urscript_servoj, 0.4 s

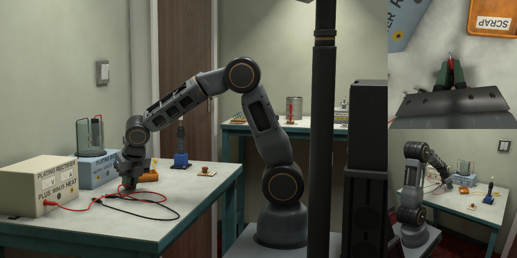R joints -11 14 110 -26 43 67, 521 35 21, 31 -25 -92, -62 -78 0, 10. Torso joints 344. Base. Camera -190 1320 416, 36 -92 -16, -93 -36 -1
servoj([-0.1986, 0.2467, 1.9203, -0.4537, 0.7572, 1.1655])
rq_move(227)
set_torso([0.344])
set_base([0.000, 0.000, 0.0000])

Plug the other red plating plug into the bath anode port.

servoj([-0.1009, 0.1663, 1.9151, -0.3234, 0.7418, 0.7782])
rq_move(255)
